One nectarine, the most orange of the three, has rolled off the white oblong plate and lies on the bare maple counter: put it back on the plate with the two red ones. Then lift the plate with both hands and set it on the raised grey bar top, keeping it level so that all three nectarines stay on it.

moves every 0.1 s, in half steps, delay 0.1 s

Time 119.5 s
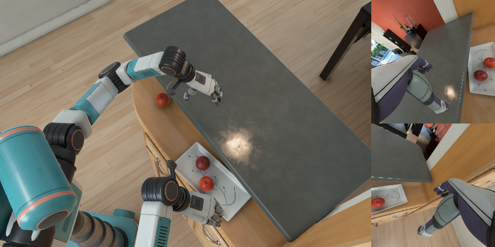C564 R510754303500600500599500483093t515490622i521603619m504605623r487605619l472601598e465713227 L514767402500600500401500517093t515510622i521397619m504395623r487394619l472399598e433772429

hold
L490504502503504497500
L476512507504512493500
R497498500 L455526515507522487500
L437540522512530481500
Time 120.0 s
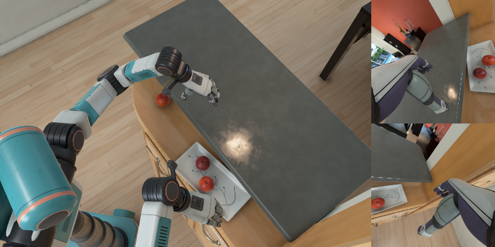C564 R510754303500600500599500483093t515490622i521603619m504605623r487605619l472601598e465714227 L511769403504600502403503523093t515510622i521397619m504395623r487394619l472399598e431775428

L420556531519536477500
L409568540522540474500
L406578545526542476500
L409582548529540475500
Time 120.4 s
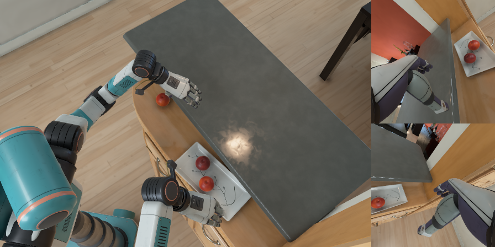C564 R510754303500600500599500483093t515490622i521603619m504605623r487605619l472601598e465713227 L494782410524596512415515550093t515510622i521397619m504395623r487394619l472398598e414797418

L415586551531538477500
L419590552534536480500
L422592552535534481500e411530428
L427594552535532484500e425520433
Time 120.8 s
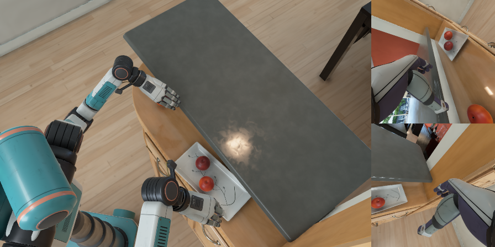C564 R510754303500600500599500483093t515490622i521603619m504605623r487605619l472601598e465713227 L476800422546586524435513575093t515510622i521397619m504395623r487394619l472398598e390810402

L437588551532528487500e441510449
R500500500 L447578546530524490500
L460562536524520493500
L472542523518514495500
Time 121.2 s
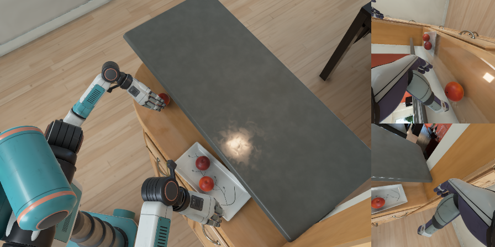C564 R510754303500600500599500483093t515490622i521603619m504605623r487605619l472601598e465713227 L464818433559574532452500588093t515510622i521397619m504395623r487394619l472398598e376813390

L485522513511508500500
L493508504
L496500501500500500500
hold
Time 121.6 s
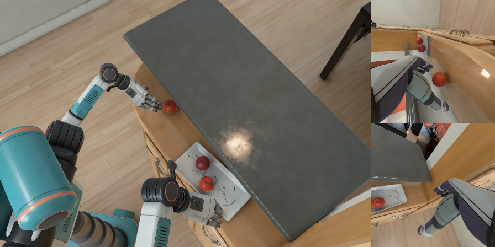C564 R510754303500600500599500483093t515490622i521603619m504605623r487605619l472601598e465713227 L462823435562571533458495590093t515510622i521397619m504395623r487394619l472398598e374813388

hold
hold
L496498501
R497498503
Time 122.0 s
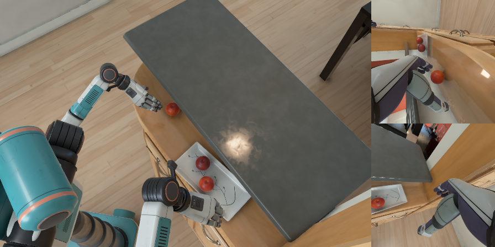C564 R510754303500600500599500483093t515490622i521603619m504605623r487605619l472601598e465713227 L461823435562571533457495590093t515510622i521397619m504395623r487394619l472398598e373813388

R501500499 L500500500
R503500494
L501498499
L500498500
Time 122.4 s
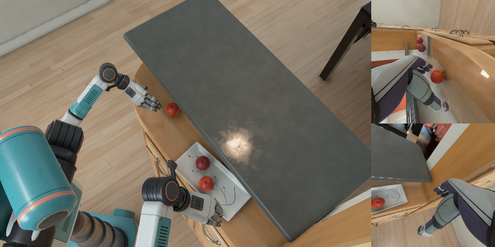C564 R510754303500600500599500483093t515490622i521603619m504605623r487605619l472601598e465714227 L461823435562571533457495590093t515510622i521397619m504395623r487394619l472398598e373813388

L503500497
L513500487500502500500
R500500500 L524498476500504503500
L535496464500506503500
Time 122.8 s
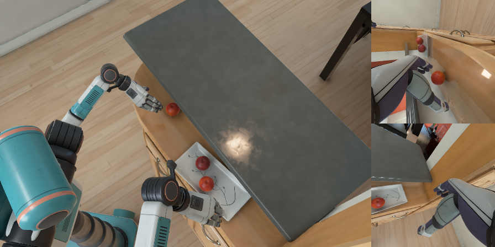C564 R510754303500600500599500483093t515490622i521603619m504605623r487605619l472601598e465713227 L463823433562571533458495591093t515510622i521397619m504395623r487394619l472398598e374813388

L543494458499508501500
L538496464499506501500
L525496474499504501500
L513498487
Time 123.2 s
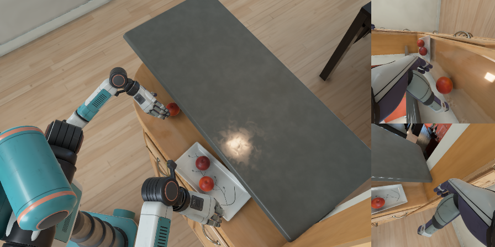C564 R510754303500600500599500483093t515490622i521603619m504605623r487605619l472601598e465713227 L471822425562573529462495592093t515510622i521397619m504395623r487394619l472398598e378814389

L503500497500502500500
hold
hold
L509512506t500498500i500502501m500502500r500502500l500501501e514506497
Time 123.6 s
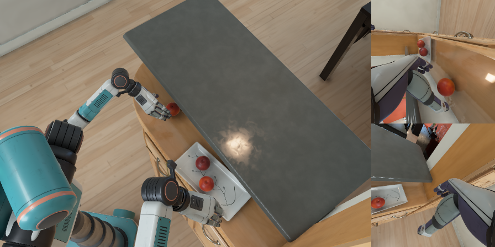C564 R510754303500600500599500483093t515490622i521603619m504605623r487605619l472601598e465713227 L472822424562573529463495593093t515510622i521397619m504395623r487394619l472398598e378814390

L520526511t500495500i500504501m500505500r500505500l500503502
L529534514i500504501r500505500
L530536515t500496500i500503501m500505500r500505500l500503502
L529534514t500496500i500501500m500505500r500505500l500503502
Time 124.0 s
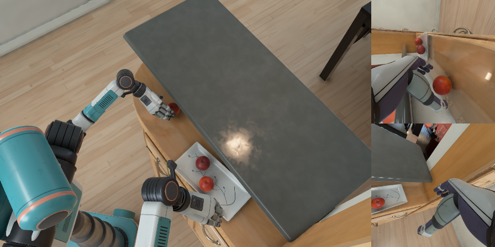C564 R510754303500600500599500483093t515490622i521603619m504605623r487605619l472601598e465713227 L477828427562573529463495593090t515505622i521401620m504399623r488399620l472401600e382815390

L527530512t500495500m500505500r500505500l500504502
L523526511i500502501m500505500r500504500
L517522508t500495500i500504501m500505500r500504500l501504502
R499498499 L509512506t500496500i500504501m500505500r500504500l501504502
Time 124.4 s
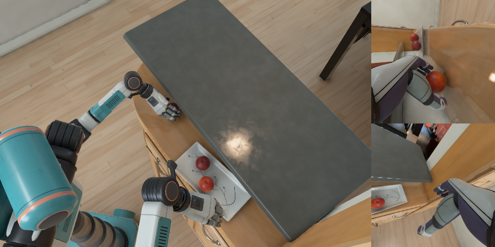C564 R510754303500600500599500483093t515490622i521603619m504605623r487605619l472601598e465713227 L483835429562573529463495593082t515500622i521402621m504405623r488405620l472405602e387816391

R497498500 L497502503t500496500i500504501m500505500r500504500l500504502
R493498502 L493498502t500496500m500505500r500504500l500504502
L499498499i500502501m500505500r500504500l500504501
L504500499t500497500i500504501m500499500r500504500l500504501
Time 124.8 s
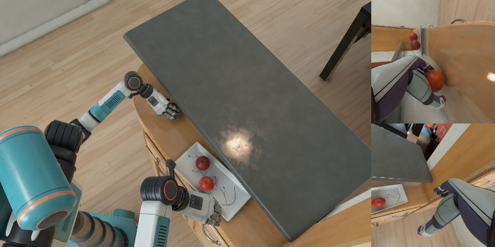C564 R510754304500600500599500483093t515490622i521603619m504605623r487605619l472601598e465713227 L483835430562573529463495593073t515496622i521406622m504410623r488409620l472410604e387816391

L506500497t500497500i500504501m500498500r500504500l500503501
Lt500497500i500505501r500504500l500499500
Lt500497500i500505501r500504500l500499500
Lt500497500i500505500r500505500l500503501
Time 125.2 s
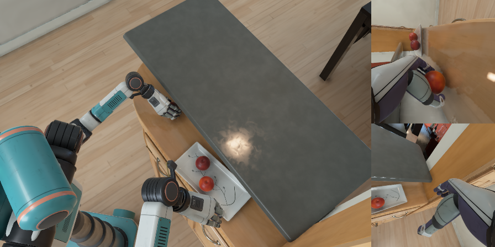C564 R510754303500600500599500483093t515490622i521603619m504605623r487605619l472601598e465713227 L484836430562573529464495593066t515492622i521411623m504410623r488415620l472413605e388816391

R501500501 Lt500497500i500504500r500505500
Lt500497500r500505500l500504501
L499498501t500497500i500505500r500505500l501505501
Li500505500r500505500
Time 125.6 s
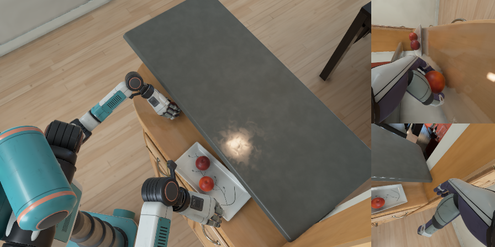C564 R510754303500600500599500483093t515490622i521603619m504605623r487605619l472601598e465714227 L483836430562573529463495593061t515489622i521416623m504410623r488420620l472417606e388816391

L499496499t499500500i500501500m500501500r500497500l500499500
L489478492t500493499i500503500m500502500
L476458482t500487498i500506500m500504500
R497498500 L467444477t501485498i499508500m500504500
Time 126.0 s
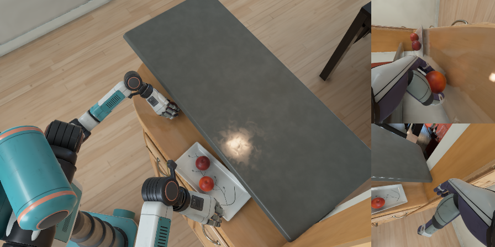C564 R510754303500600500599500483093t515490622i521603619m504605623r487605619l472601598e465714227 L482833429562573529463495593059t515488622i521417623m504411623r488419620l472417606e387816391

L466438475i499512500m500506500l500501500e477496495
L469444478t501487498r500503500l500503501
L476454482i500513499
L484474490t501487498i500513499
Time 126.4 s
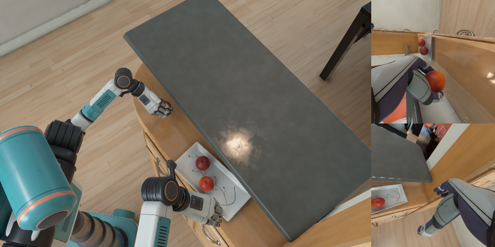C564 R510754303500600500599500483093t515490622i521603619m504605623r487605619l472601598e465713227 L475820424562573529463495593053t515485622i521417623m504416623r488420620l472418606e382815390

hold
L500498500
R500500500
hold
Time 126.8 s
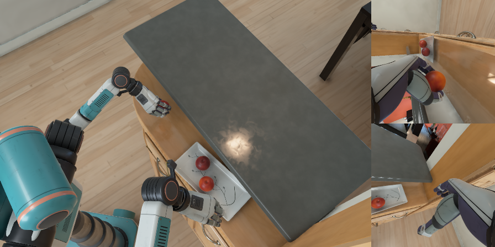C564 R510754303500600500599500483093t515490622i521603619m504605623r487605619l472601598e465713227 L474818423562573529463495593052t515484622i522418623m504417623r488421620l472420607e380814391

hold
hold
L499498499
hold
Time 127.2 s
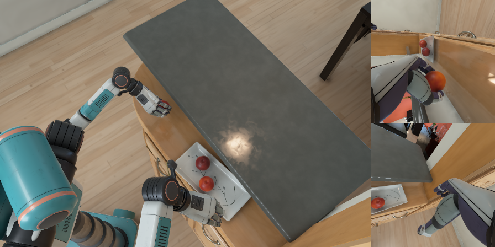C564 R511754303500600500599500483093t515490622i521603619m504605623r487605619l472601598e465713227 L474818423562573529463495593052t515484622i522418623m504417623r488421620l472420607e381814391

R496498499
hold
L500500500
L506500491
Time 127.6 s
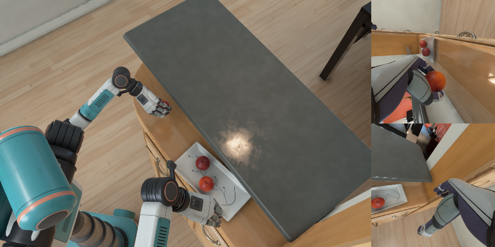C564 R510754303500600500599500483093t515490622i521603619m504605623r487605619l472601598e465713227 L474818423562573529463495593052t515484622i522418623m504417623r488421620l472420607e381814391

L515498476500502500500
L528498454500504500500
L538498434500506500500
R497498500 L551498416500508500500e534518482
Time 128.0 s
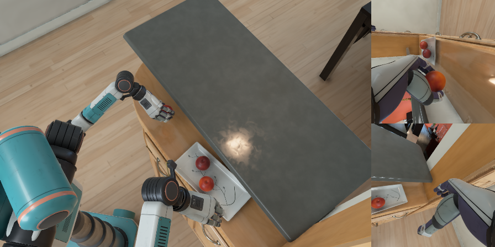C564 R510754303500600500599500483093t515490622i521603619m504605623r487605619l472601598e465713227 L478818416563573528465495594052t515484622i522418623m504417623r488421620l472420607e382815390

L562498404500508500500e545520479
L563498403500508500500e546518481
L562498401499508499500e551516482
R499498499 L561498403499510499500e555516481
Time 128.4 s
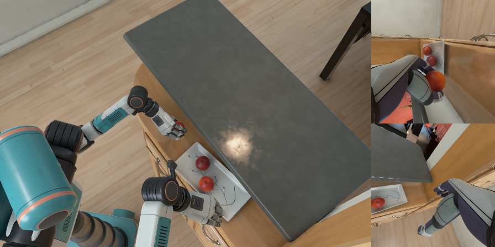C564 R510754303500600500599500483093t515490622i521603619m504605623r487605619l472601598e465713227 L492818395564573524470494595052t515484622i522418623m504417623r488421620l472420607e390819386

R500498500 L559498404500510500500e556514479
R500500500 L559496404500508500500e559512476
L559496404499508499500e562510471
L559498404499508499500e563508466
